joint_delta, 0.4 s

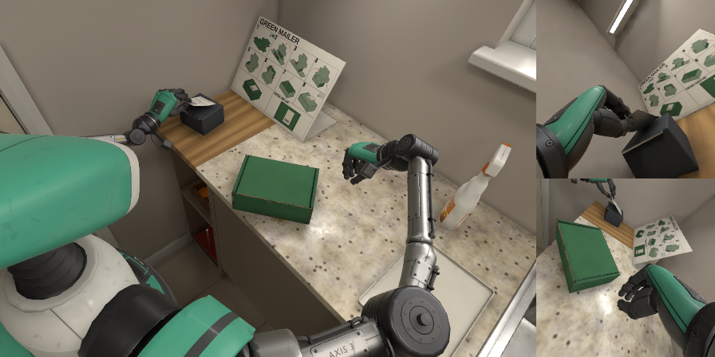R joints 84 43 -71 67 106 -69 -45, 608 -194 1082, 3 6 -100, 44 90 6, 4, tips 15 35 124, 21 54 126, 4 54 125, -13 55 122, -27 55 110. L joints 35 69 -55 92 -70 -36 140, 625 402 1035, 89 6 -46, -46 3 -89, 0, tips 15 -41 124, 21 -52 125, 4 -51 125, -12 -46 121, -28 -49 110. Torso joints 326. Base. Camera 9 -299 1708, 56 33 -76, 56 -83 5

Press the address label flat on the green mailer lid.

R531373504327519375329496t500506500i500496500m500497500r501497500l500498500 L548488525493566558431500t501488496i500506498m500504498r500500500l500499500 B500500500
